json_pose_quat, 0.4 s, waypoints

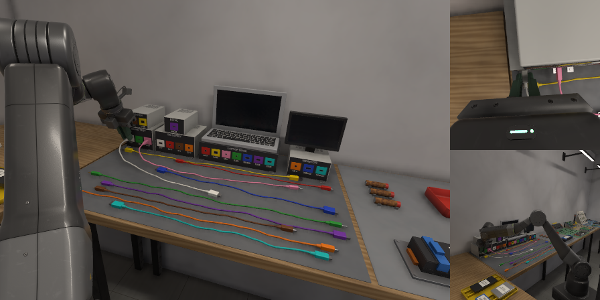R 567 518 51, 40 11 -91, 28 -96 1, 12. Base. Camera 27 -226 392, 79 46 -40, 53 -85 6
{"arm": {"position": [0.567, 0.518, 0.051], "rotation": [0.028, -0.967, -0.138, -0.211], "gripper": 0.012}, "base": [0.000, 0.000, 0.000]}

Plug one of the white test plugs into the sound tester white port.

{"arm": {"position": [0.565, 0.517, 0.051], "rotation": [0.032, -0.965, -0.137, -0.222], "gripper": 0.000}, "base": [0.001, 0.000, -0.001]}
